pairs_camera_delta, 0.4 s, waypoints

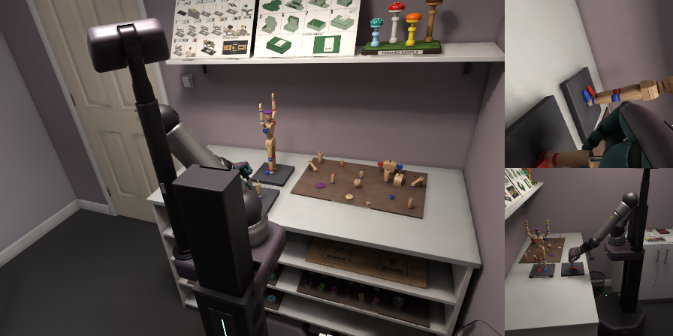R -16 65 1427, 62 68 38, 18 -60 78, 6, tips 10 32 124, 15 61 126, 7 45 63, -10 43 56, -22 42 51. Base. Camera 859, -10 -86 -50

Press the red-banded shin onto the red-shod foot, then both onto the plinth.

position x=+0 y=+2 z=+1 rotation rx=-0.1 ry=-0.4 rz=-0.3 grip=-6 thumb thumb_x=+8 thumb_y=+40 thumb_z=-20 index index_x=+8 index_y=-40 index_z=-23 middle middle_x=+0 middle_y=+0 middle_z=+0 ring ring_x=+0 ring_y=+0 ring_z=+0 little little_x=+0 little_y=+0 little_z=+1 | base forward=+0 left=+0 turn_left=+0.0
